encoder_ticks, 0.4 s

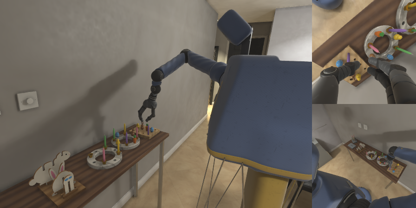R joints 113 46 -122 129 -64 -15 129, 674 -232 178, 32 2 -95, 73 63 26, 20, tips 0 -22 176, 15 21 178, -15 20 178. Torso joints 747. Base. Camera 138 944 659, 34 -90 -26, -93 -36 3
3334,2575,665,3515,1314,1877,3514,20,0,-22,176,15,21,178,-15,20,178,747,0,0,2048

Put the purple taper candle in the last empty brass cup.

3325,2644,636,3526,1323,1832,3490,20,0,-22,176,15,21,178,-15,20,177,746,0,0,2048
